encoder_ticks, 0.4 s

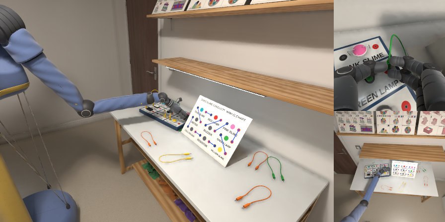R joints 23 13 54 75 18 -48 69, 677 -998 62, 37 -65 -67, -85 -52 3, 1, tips 0 -15 159, 15 9 160, -15 7 159. Torso joints 890. Base. Camera -560 -1192 691, 87 25 -42, 28 -96 1
2315,2192,2662,2901,2258,1506,2829,1,0,-15,159,15,9,160,-15,7,159,890,0,0,2048

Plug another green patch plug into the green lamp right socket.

2337,2261,2583,2849,2396,1312,2779,0,0,-9,156,15,5,158,-15,6,158,890,0,0,2048
